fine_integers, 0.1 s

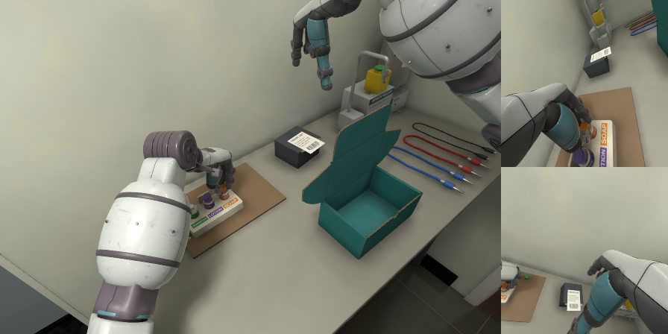R 800 -38 1227, 0 0 -100, 100 0 0, 85, tips 21 -14 152, 22 130 152, 9 54 93. L 818 210 929, 2 0 -100, -77 64 -1, 11, tips 21 -42 152, 34 -73 154, 8 -74 153. Base. Camera 276 252 1471, 73 -18 -67, -31 -95 -8
79958,-3835,122715,-22203,-22197,9,8540,2142,-1386,15183,2171,12962,15242,882,5426,9315,81824,20985,92907,-13254,28313,-71,1101,2119,-4249,15185,3397,-7343,15405,769,-7437,15347,0,0,0

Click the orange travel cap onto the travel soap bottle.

80226,-3772,122612,-22198,-22192,36,8568,2125,-1353,15192,2230,12990,15329,884,5425,9302,81838,21032,93340,-13307,28398,69,13,2321,-5800,14686,3248,-6599,15159,768,-6643,15057,0,-15,0
